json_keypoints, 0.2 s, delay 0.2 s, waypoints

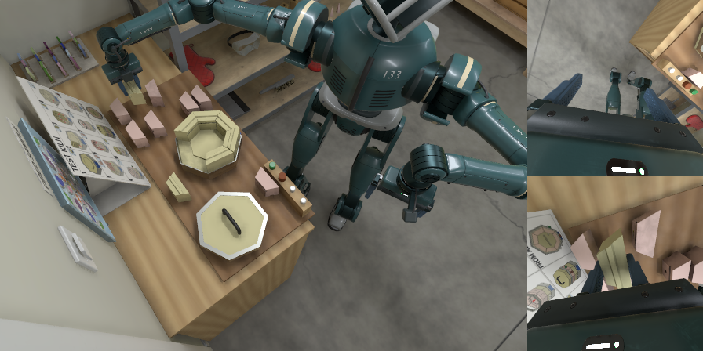R 324 -715 928, 1 0 -100, -89 45 -1, 39. L 380 201 1075, 0 0 -100, 0 -100 0, 110. Base. Camera 831 69 1872, -41 -21 -89, -48 88 2
{"right": {"points": [323.1, -714.4, 1047.8, 350.4, -728.1, 928.0, 297.2, -701.5, 927.6]}, "left": {"points": [379.9, 201.1, 1195.2, 379.9, 136.1, 1075.2, 379.9, 266.1, 1075.2]}, "base": [0.0, 0.0, 0.000]}

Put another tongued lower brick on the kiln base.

{"right": {"points": [347.0, -643.4, 1084.9, 360.3, -664.3, 964.9, 333.6, -622.7, 964.9]}, "left": {"points": [380.2, 201.1, 1194.4, 380.2, 136.1, 1074.4, 380.1, 266.1, 1074.4]}, "base": [-0.5, 0.3, 0.000]}
